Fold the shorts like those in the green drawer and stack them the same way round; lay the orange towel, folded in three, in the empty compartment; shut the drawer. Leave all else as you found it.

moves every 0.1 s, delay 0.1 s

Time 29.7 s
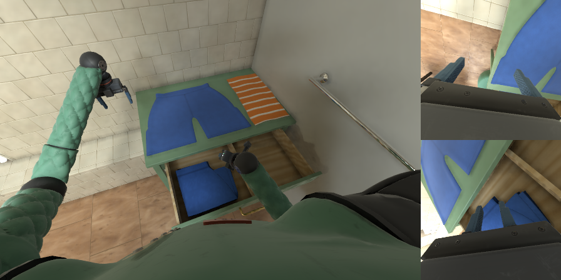C556 R515681343469578554587547482036e607673218 L382646397500600500594500534110e360638282

R479499494500495500500 L471499473500495500500 B505497477
R478499494500495500500 L470498473500495500500 B505497476
R477499495500495500500 L470498472499495500500 B505497476
R478499495500495500500e491506514 L472498471499495500500 B505497476
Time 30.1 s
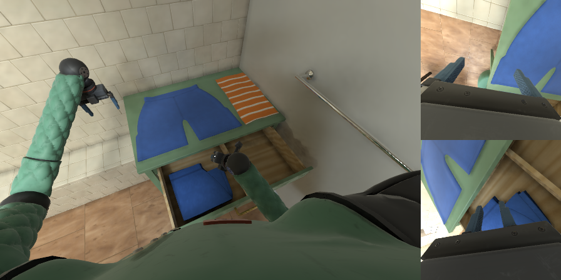C556 R504681341465578551588547489036e602676222 L367646384500600500591500542110e350638269

R478499494500495500500 L471498470500495500500 B505497476
R479499493500495500500 L472499470500496500500 B505497476
R478498492500495501500 L472498469500495501500 B505497475
R479499492500495501500 L474498469500495501500 B505497476
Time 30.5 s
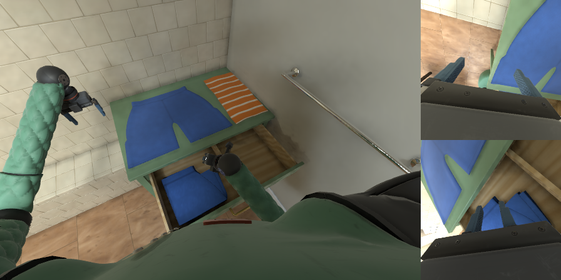C556 R495681339462578549588547495036e600677225 L356647373500600500588500547110e345638256

R479499492500495500500 L474498468500495500500 B505497476
R480499492500496500500 L476498469499496500500 B505497477
R480499492500496500500 L476498470499496500500 B505497478
R481499492500495500500 L478498471500496500500 B504497479
